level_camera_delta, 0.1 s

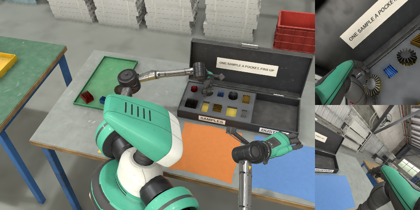R 356 938 678, 37 90 22, 78 -43 45, 96, tips 15 -12 123, 21 106 124, 4 106 125, -13 107 122, -28 104 102. L 186 1183 1256, 0 100 -3, -38 -2 -92, 66, tips 15 -6 125, 24 -87 125, 6 -87 125, -10 -40 66, -21 -40 60. Base. Camera 1253, -4 71 70, 100 6 0

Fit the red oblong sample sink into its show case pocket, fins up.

R500500500 L497473500500500500501t500500500i500500500m500500500r500500500l500500500 B500500500
